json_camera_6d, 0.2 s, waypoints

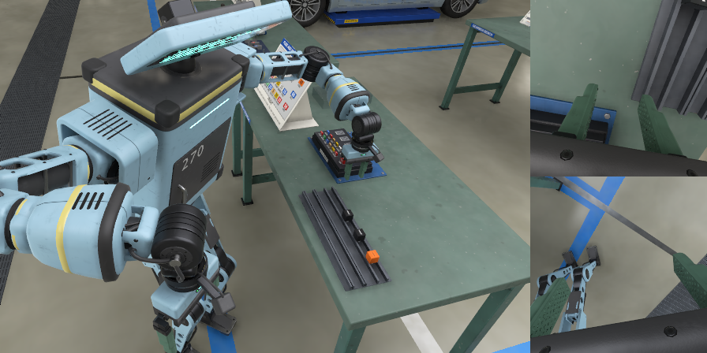R -126 245 670, -4 77 63, -47 55 -69, 110. L 313 -5 1359, -4 77 64, -96 14 -23, 44. Base. Camera 952, 4 -77 -64
{"right": {"position": [-0.126, 0.245, 0.670], "rotation": [0.880, 0.326, -0.345, -0.473, 0.546, -0.692], "gripper": 0.110}, "left": {"position": [0.313, -0.005, 1.359], "rotation": [0.265, 0.622, -0.737, -0.963, 0.140, -0.229], "gripper": 0.044}, "base": [0.000, 0.000, 0.000]}

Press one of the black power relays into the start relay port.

{"right": {"position": [-0.126, 0.245, 0.670], "rotation": [0.880, 0.326, -0.345, -0.473, 0.546, -0.691], "gripper": 0.110}, "left": {"position": [0.302, 0.031, 1.327], "rotation": [0.265, 0.620, -0.738, -0.963, 0.139, -0.229], "gripper": 0.044}, "base": [0.000, 0.000, 0.000]}
